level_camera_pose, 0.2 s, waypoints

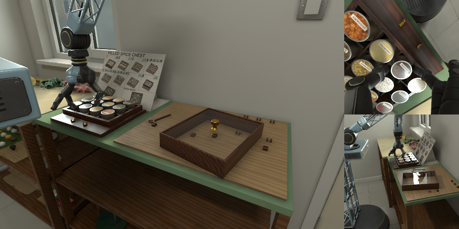R -387 310 824, -4 100 0, -96 -4 -28, 64, tips 0 -45 176, 30 118 162, 0 42 178, -30 118 162. Base. Camera 381, 0 40 92, 100 0 0
R403578456496600500404496472064t500500500i500500500m500500500r500500500 B500500500

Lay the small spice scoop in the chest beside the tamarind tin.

R403574456497600498404496471064i500505496m500501500r500506496
